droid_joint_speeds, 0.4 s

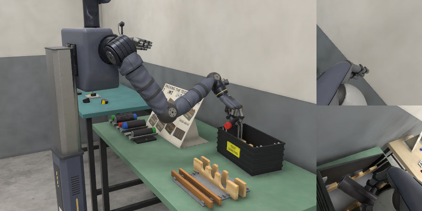R joints 28 17 -4 88 -18 -102 64, 571 -407 176, 0 0 -100, 29 -96 0, 24, tips 15 28 124, 23 67 126, 6 67 125, -10 43 56, -22 42 51. L joints 20 35 13 132 38 -71 92, 549 285 510, 68 -69 -24, -72 -70 -1, 96, tips 15 12 123, 21 -106 124, 4 -106 125, -13 -107 122, -28 -104 102. Torso joints 879. Base. Camera -541 -1343 637, 56 79 -26, 81 -58 -1

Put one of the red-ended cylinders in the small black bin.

[0.54, -0.20, 0.14, -0.92, -0.42, -0.22, 0.79, 0.90, 0.000, 0.000, 0.000, 0.000, 0.000, 0.000, 0.000, 0.000, 0.000, 0.000, 0.000, 0.000, 0.000, 0.000, 0.000, 0.00, 0.00, 0.00, 0.00, 0.00, 0.00, 0.00, 0.00, 0.000, 0.000, 0.000, 0.000, 0.000, 0.000, 0.000, 0.000, 0.000, 0.000, 0.000, 0.000, 0.000, 0.000, 0.000, 0.000, 0.000, 0.000, 0.000]
